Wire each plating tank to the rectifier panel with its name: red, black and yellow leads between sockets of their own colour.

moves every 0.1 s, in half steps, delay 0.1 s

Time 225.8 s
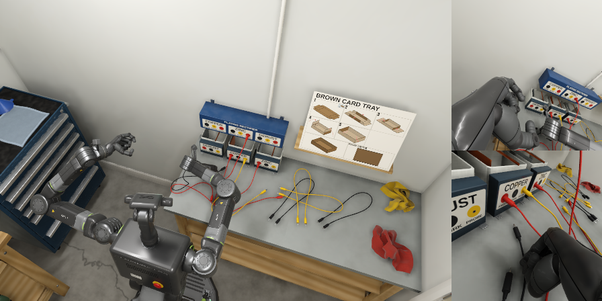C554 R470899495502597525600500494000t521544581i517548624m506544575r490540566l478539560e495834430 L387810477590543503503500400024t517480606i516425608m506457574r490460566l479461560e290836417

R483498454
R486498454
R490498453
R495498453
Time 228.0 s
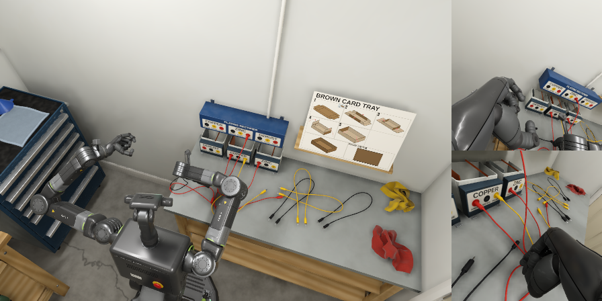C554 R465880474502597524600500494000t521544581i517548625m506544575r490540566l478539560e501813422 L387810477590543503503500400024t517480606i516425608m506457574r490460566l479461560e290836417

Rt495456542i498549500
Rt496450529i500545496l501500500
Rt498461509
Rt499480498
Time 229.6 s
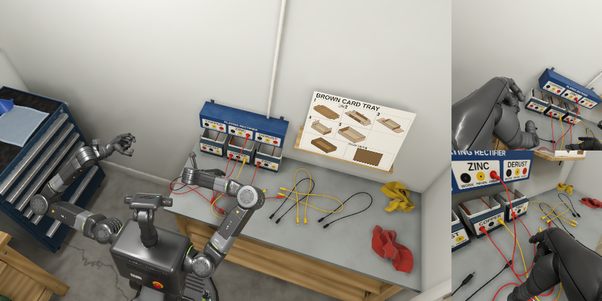C554 R476854465493590543599500516072t515488623i515606624m506544575r490540566l479539560e520797401 L387810477591542502503500400024t517480606i516425608m506457574r490460566l479461560e290836417

R561388451531466510500
R565392447532464512500
R570400443533460516500
R575412440533458519500
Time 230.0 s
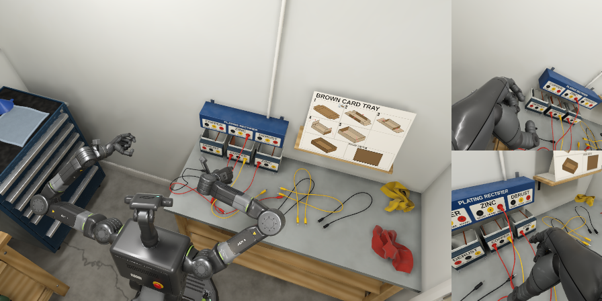C554 R487832457476579557592500538072t515488623i515606624m506544575r490540566l479539560e539800375 L387810477590542502503500400024t517480606i516425608m506457574r490460566l479461560e290836417

R578428441533458522500
R578442441533458524500
R571454444530460524500
R562462452524466521500
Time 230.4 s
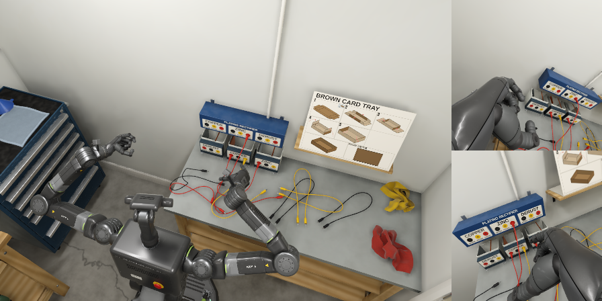C554 R500817445449560562578501563072t515488623i515606624m506544575r490540566l479539560e551822346 L387809477590543503503500400024t517480606i516425608m506457574r490460566l479461560e290836417

R550472463519472518500
R535480474512480513500
R522488486507488510500
R509492495
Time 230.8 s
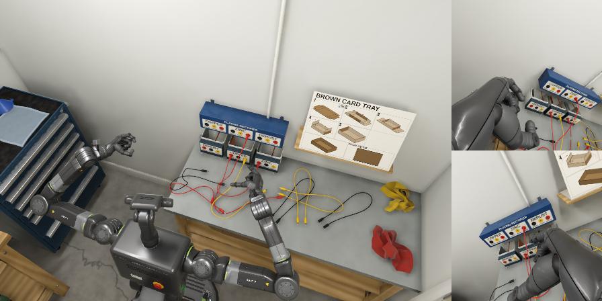C554 R509810437431544557564500577072t515488623i515606624m506544575r490540566l479539560e551836331 L387809476590543503503500400024t517480606i516425608m506457574r490460566l479461560e290836417

R501496499501498501500
R500500500
hold
hold
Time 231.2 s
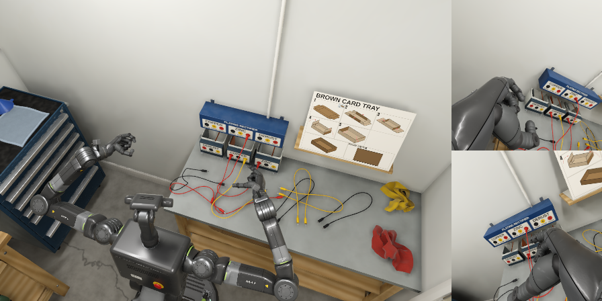C554 R510809436429542556562500579072t515488623i515606624m506544575r490540566l479539560e550837330 L387809477590543503503500400024t517480606i516425608m506457574r490460566l479461560e290836417

B498494504
B494484510
B488471518
B484460525
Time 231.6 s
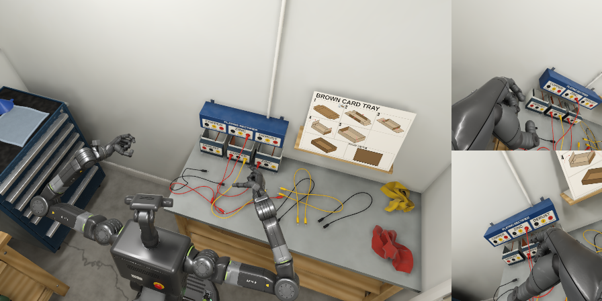C554 R510809437428543555561500579072t515488623i515606624m506544575r490540566l479539560e553837330 L387810475591542504504499400024t517480606i516425608m506457574r490460566l479461560e291836414

B481450531
B479443535
B477440537
B477440537
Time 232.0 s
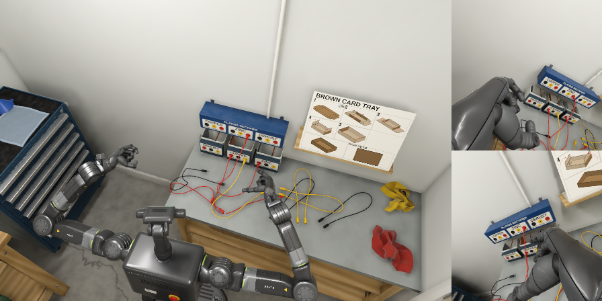C554 R521809430424542549554500584072t515488623i515606624m506544575r490540566l479539560e571837328 L395809458590543511513500401024t517480606i516425608m506457574r490460566l479461560e303836390

B478442536
B480448532
B483456528
B487466522
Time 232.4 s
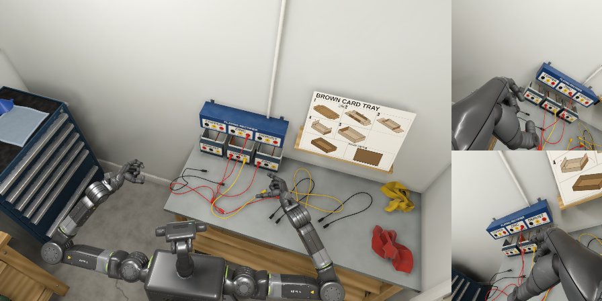C554 R534809424419542541545500589072t515488623i515606624m506544575r490540566l479539560e594837329 L405809439588543521523500403024t517480606i516425608m506457574r490460566l479461560e321836362

B491477515
B496490506
hold
hold
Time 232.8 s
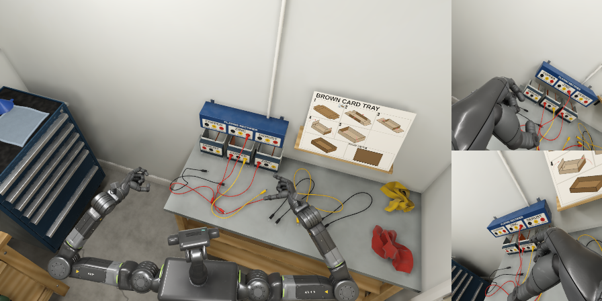C554 R540809423417542537541500591072t515488623i515606624m506544575r490540566l479539560e604836330 L410809431587543525528500404024t517480606i516425608m506457574r490460566l479461560e330836350

hold
hold
hold
hold
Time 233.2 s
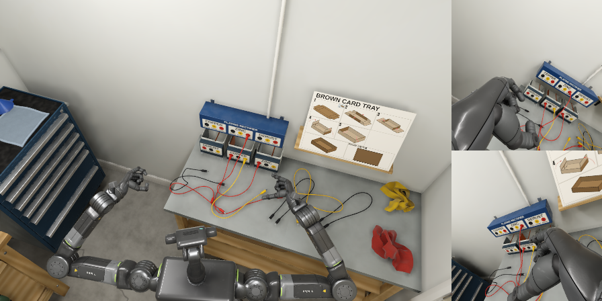C554 R538809423417542537541500591072t515488623i515606624m506544575r490540566l479539560e604837330 L409810432587542525527500404024t517480606i516425608m506457574r490460566l479461560e329836351

hold
hold
L505508509500500503500t499499500i500502500
L515518519498502504500t500493500i501508500
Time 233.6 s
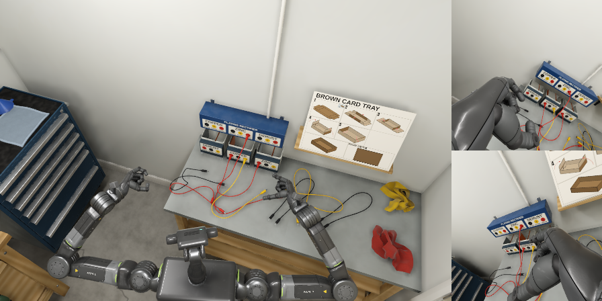C554 R539809423417542537541500591072t515488623i515606624m506544575r490540566l479539560e604837330 L409809432587543525527500404024t517480606i516425608m506457574r490460566l479461560e329836351

L528534534497504508500t500495501i500501500
L538548549497506511500t500498499i500503499m500500499r500500499l500500499
L549564564496508517500t500499500i500503500m499500500r500500501l500501500
L558576577496508520500t501499500r500500501
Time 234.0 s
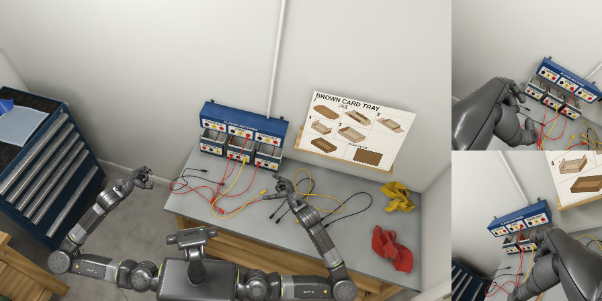C554 R539809423417542537541500591072t515488623i515606624m506544575r490540566l479539560e604837330 L414815437585547522525500403018t517475607i517429608m506456574r490460566l479461559e330833355

L563584583495508521500t501497500i501504500r500500501l500500501
L565586584496508522500t501496500i501503500
L566588586496508522500i500503500m501500500e546470593
L566586586496508522500t500499500i500501500e553474595
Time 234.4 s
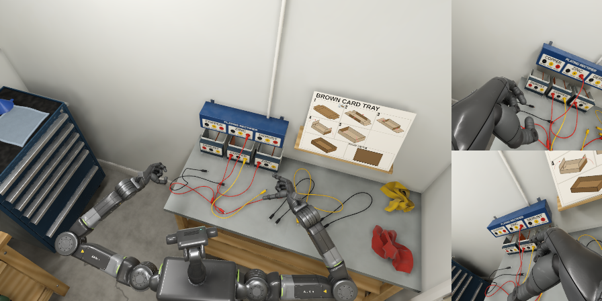C554 R539809423417542537541500591072t515488623i515606624m506544575r490540566l479539560e604837330 L425832452579559515519500402013t517473606i518434608m506457574r490460567l478461560e336828371

L566586586496508522500t500499499i500503499m500500499r500500499l501500499e561478595
L565586584497508524500t499500500i500501500m500499500l501500500e569486594
L565586584497508524500t500499499i500502499m500499500l500500499
L565586584499508523500t500499500i500499500m500500501
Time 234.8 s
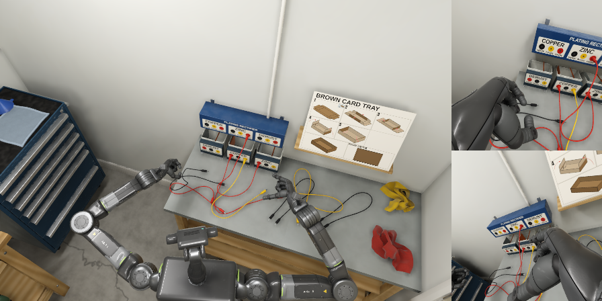C554 R539809423417542537541500591072t515488623i515606624m506544575r490540566l479539560e604837330 L438849469570571509513499401010t517471606i518436607m506457574r490460566l479461559e347824389

L563586583499508523500
L562588581499508523500t500500501
L558590577499508520500l501500501
L553592568500506518500
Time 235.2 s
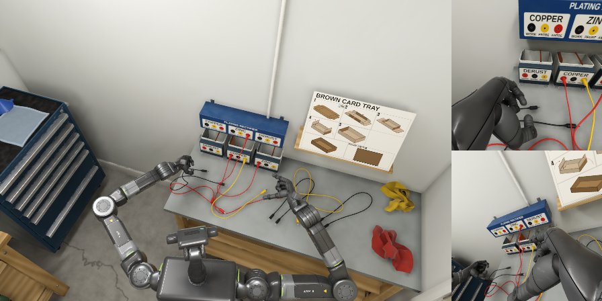C554 R539810424417542537541501591072t515488623i515606624m506544575r490540566l479539560e604837330 L451867485558581503506499400009t517470606i518435607m506456574r490460566l478461559e365826406

L537588547501504513500e569532541
L518578526501502507500
L504556510
L499536501
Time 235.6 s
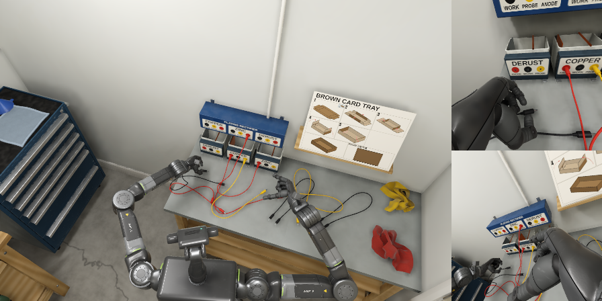C554 R539810424417542537541501591072t515488623i515606624m506544575r490540566l479539560e604837330 L459885495550587500502499400010t517470607i518435607m506457575r490460566l479461560e379832415

L497518500
hold
hold
hold
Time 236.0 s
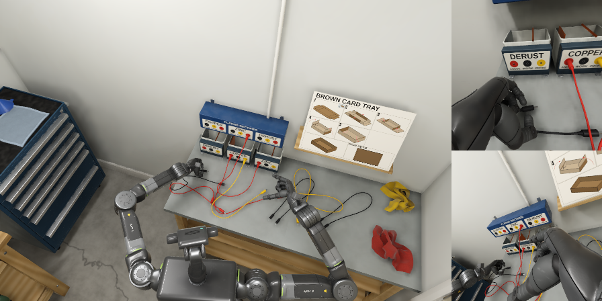C554 R539809423417542537541500591072t515488623i515606624m506544575r490540566l479539560e604837330 L459891495550587501503499400010t517470607i518435607m506457575r490460566l479461560e380835415

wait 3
L495496497
L493496498
hold
hold
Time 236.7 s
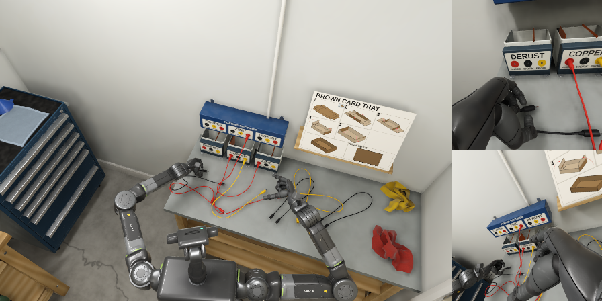C554 R539810423417542537541501591072t515488623i515606624m506544575r490540566l479539560e604837330 L458890495550587501503500400010t517470607i518435607m506457575r490460566l479461560e379835415

hold
L498506504501502501500
L499516511500506503500
L503530521501510504500
L506540527501512504500
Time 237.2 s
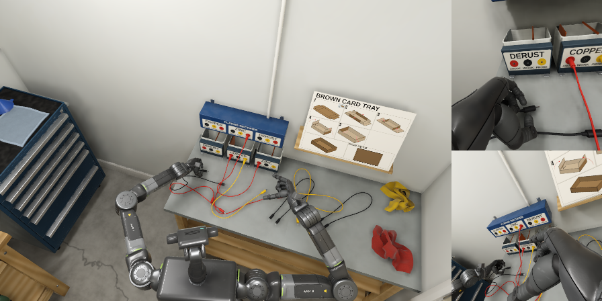C554 R539810423417542537541501591072t515488623i515606624m506544575r490540566l479539560e604837330 L458892497549587500500500400010t517470607i518435607m506457575r490460566l479461560e380836416

L504542523501510504500
L502534517500506503500
L500526508501504501500
L499522501
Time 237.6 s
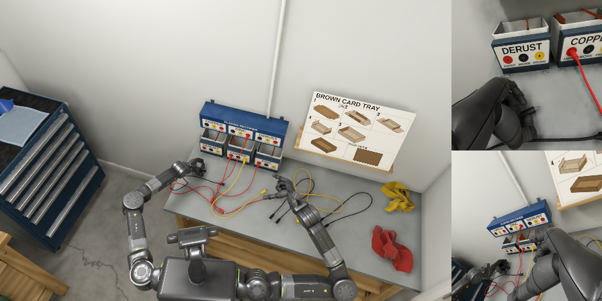C554 R539810424417542537541501591072t515488623i515606624m506544575r490540566l479539560e604837330 L459900501546588497494500400010t517470607i518435607m506457575r490460566l479461560e386842418

L497516497
L497512497
L499508499
hold
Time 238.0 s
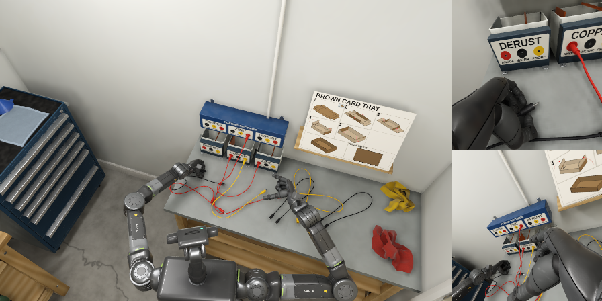C554 R539809423417542537541500591072t515488623i515606624m506544575r490540566l479539560e604837330 L459903501547588497493500400010t518470606i518435607m506457575r490460566l479461560e386844418

hold
hold
hold
hold
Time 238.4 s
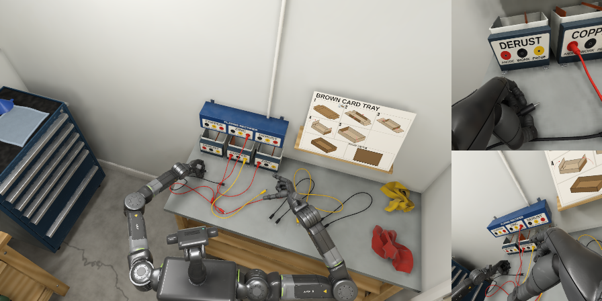C554 R539810423417542537541500591072t515488623i515606624m506544575r490540566l479539560e604837330 L459903501547588497494500400009t518470606i518435607m506457575r490460566l479461560e387845418

Li500500501
hold
Lt499498501i500502501
L499504499t499495500i500505500
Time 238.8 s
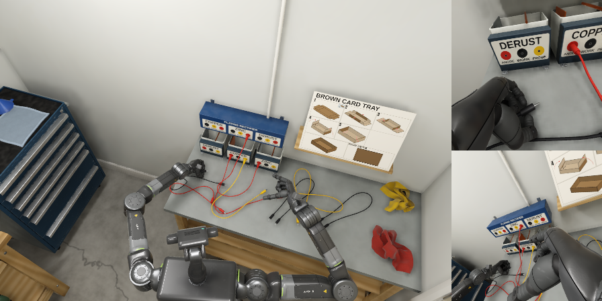C554 R539810423417542537541501591072t515488623i515606624m506544575r490540566l479539560e604837330 L459903502547588497494500400009t518470606i518436608m506457575r490460566l479461560e387845418

hold
Li500505500
Li501505500
Lt499502500i500502500
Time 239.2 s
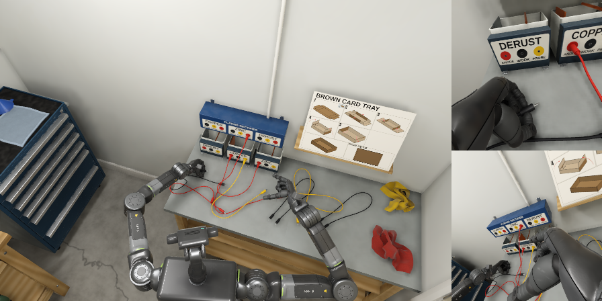C554 R539810423417542537541501591072t515488623i515606624m506544575r490540566l479539560e604837330 L459903502547588498494501400003t518466606i518440608m506457574r490460566l479461560e387845418

Lt500499499i501503498m500500499l500500499
Lt500495497i501506496m500500497r500500497l500500497
Lt501490496i502509495
L497492497m500500497r500500497
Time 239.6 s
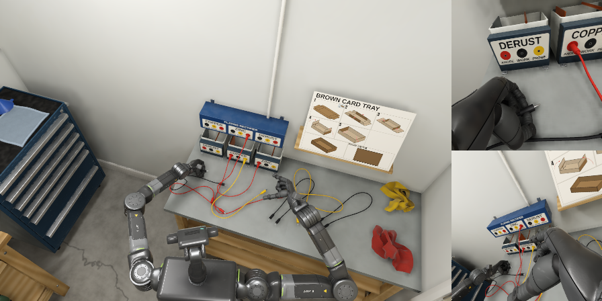C554 R539810423417542537541501591072t515488623i515606624m506544575r490540566l479539560e604837330 L459904502546588497493500400001t518466605i519442606m506457573r490460564l479461558e387845418

L497482497t501490496i502510496m500500497r500500497l501499497
L499470499499496499500t501492497i501509496m500500497
L497464500499492499500t501495499i500506498m500500497r500500497
L494468500499480499500t501497499i499504498m500500497r500500497l500500498
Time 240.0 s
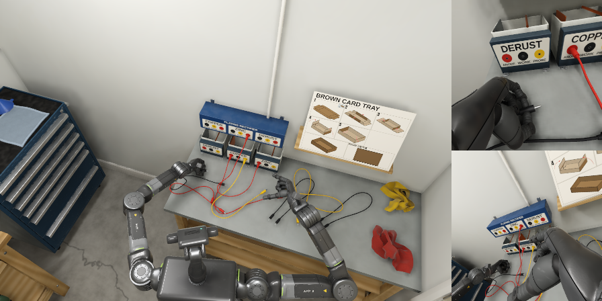C554 R539810424417542537541501591072t515488623i515606624m506544575r490540566l479539560e604837330 L459900502547588497495500400000t518465605i520443607m506457569r490460561l479460555e386843418

L493476498501468499500m500500497l500500498
L493486498500454497500t501496498m500500497r500499497l500500498
L492490500500446497500m500500497l500499498
L492492500500440497500e522478504
